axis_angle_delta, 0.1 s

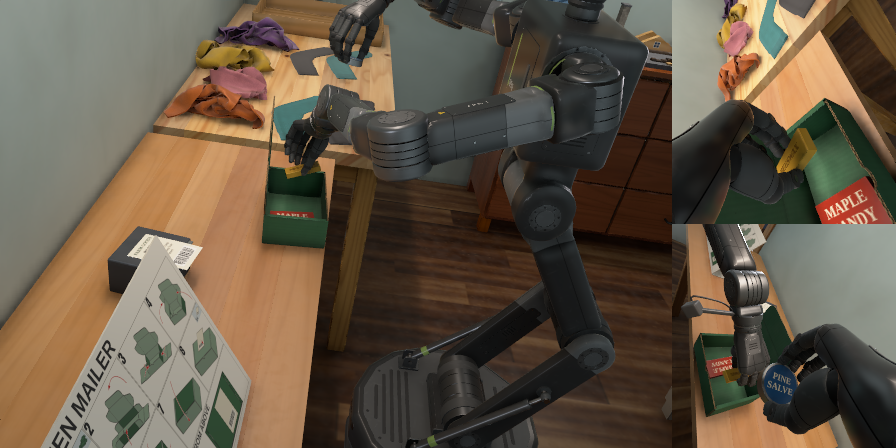R 403 -162 1147, 12 17 -98, 56 80 21, 44, tips 15 18 124, 21 77 125, 4 77 125, -12 70 122, -28 72 109. L 478 -47 919, 27 5 -96, -19 98 0, 25, tips 18 -27 124, 20 -68 125, 4 -65 126, -12 -57 121, -27 -61 109. Base. Camera 413 1236 1580, -2 -85 -53, -99 -6 13

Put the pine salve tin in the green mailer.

right position: 0.0 0.0 0.0; rotation: 0.67 0.54 -0.52 0.1; gripper: 2.9; thumb: 0.1 2.0 -0.4; index: -0.1 -1.5 -0.3; middle: 0.0 -0.7 -0.1; ring: 0.0 0.0 0.0; little: 0.0 0.0 0.0
left position: 0.8 -0.2 -2.3; gripper: 1.0; thumb: 0.1 -2.3 -0.7; index: -0.1 1.8 -0.6; middle: 0.0 0.7 -0.3; little: 0.0 0.0 0.0
base: 0.0 0.0 0.0
